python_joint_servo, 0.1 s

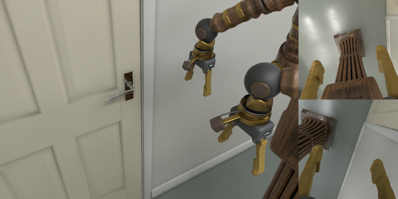R joints 159 -14 -50 130 34 -49 -70, 281 -411 1147, 0 -2 -100, 1 -100 2, 93. L joints 141 -9 54 76 -29 -74 59, 422 -76 1201, 0 1 -100, 0 -100 -1, 100. Torso joints 471. Camera 829 179 1701, -39 -67 -62, -87 50 1
right.servo_j([2.771, -0.240, -0.871, 2.272, 0.586, -0.861, -1.218])
right.gripper.move(0.093)
left.servo_j([2.458, -0.155, 0.951, 1.335, -0.498, -1.291, 1.022])
left.gripper.move(0.100)
torso.move(0.471)

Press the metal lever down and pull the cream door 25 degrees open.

right.servo_j([2.761, -0.199, -0.816, 2.298, 0.649, -0.621, -1.302])
right.gripper.move(0.089)
left.servo_j([2.457, -0.156, 0.951, 1.333, -0.498, -1.292, 1.022])
